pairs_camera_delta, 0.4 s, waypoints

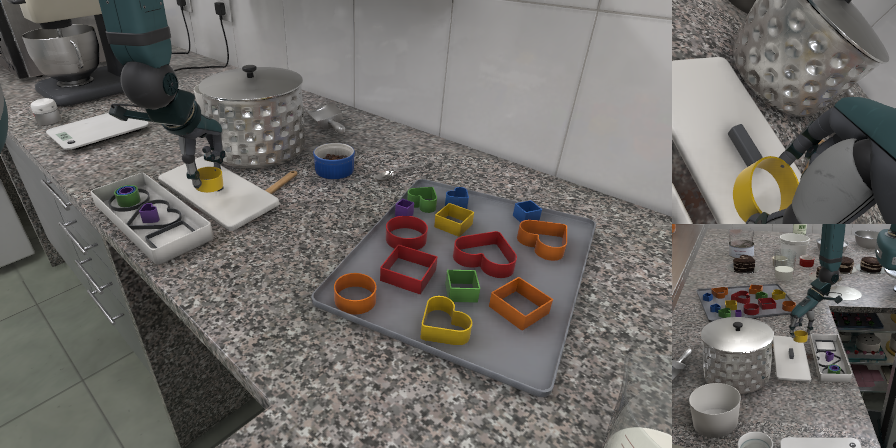R -240 -97 901, -1 82 57, 39 -52 76, 32, tips 15 14 124, 15 77 125, 6 44 69. Base. Camera 498, -3 -83 -56

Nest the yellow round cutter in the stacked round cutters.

position x=-158 y=-9 z=+30 rotation rx=-0.4 ry=-16.6 rz=-10.6 grip=-15 thumb thumb_x=+0 thumb_y=+5 thumb_z=-1 index index_x=+0 index_y=-4 index_z=-1 middle middle_x=+0 middle_y=+0 middle_z=+1
